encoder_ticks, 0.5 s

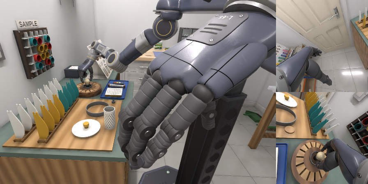R joints 39 53 48 52 0 -100 -100, 431 -570 85, 0 0 -100, 87 49 -1, 27, tips 15 18 124, 15 76 125, 6 43 74, -10 41 66, -22 39 59. L joints 86 79 -49 127 83 -99 33, 361 310 359, 0 0 -100, -100 0 0, 96, tips 15 12 123, 21 -106 124, 4 -106 125, -13 -107 122, -28 -104 102. Torso joints 652. Base. Camera 461 433 485, -34 -83 -44, -93 35 5
2492,2656,2595,2635,2042,905,915,27,15,18,124,15,76,125,6,43,74,-10,41,66,-22,39,59,3031,2951,1488,3493,2996,924,2420,96,15,12,123,21,-106,124,4,-106,125,-13,-107,122,-28,-104,102,652,0,0,2048

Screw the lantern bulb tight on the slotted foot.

2492,2656,2596,2636,2042,905,918,19,15,24,124,15,70,125,6,43,74,-10,41,65,-21,39,59,3031,2951,1488,3493,2996,924,2420,96,15,12,123,21,-106,124,4,-106,125,-13,-107,122,-28,-104,102,652,0,0,2048
